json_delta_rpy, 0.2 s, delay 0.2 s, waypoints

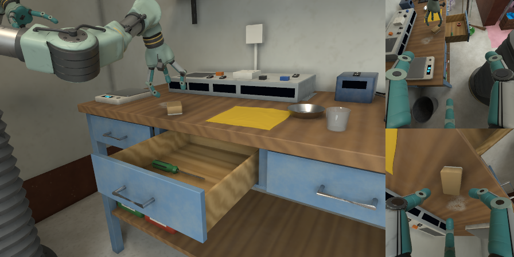R 611 -426 236, 38 7 -92, -23 97 -2, 83, tips 0 -50 147, 43 25 146, -43 25 147. L 442 74 441, 10 -75 -65, -91 -33 25, 142, tips 0 82 147, 71 -41 147, -71 -41 147. Camera -47 -1042 380, 74 59 -32, 61 -79 -6

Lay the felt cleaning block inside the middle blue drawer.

{"right": {"position": {"x": 10.2, "y": 0.5, "z": 1.1}, "rotation": {"roll": -1.6, "pitch": 3.3, "yaw": -0.1}, "thumb": {"thumb_x": 0.0, "thumb_y": 0.1, "thumb_z": 0.0}, "index": {"index_x": 0.3, "index_y": 0.2, "index_z": 0.0}, "middle": {"middle_x": -0.3, "middle_y": 0.1, "middle_z": 0.0}}, "left": {"position": {"x": -1.1, "y": -0.7, "z": 0.5}, "rotation": {"roll": -0.1, "pitch": -0.1, "yaw": 0.0}}}
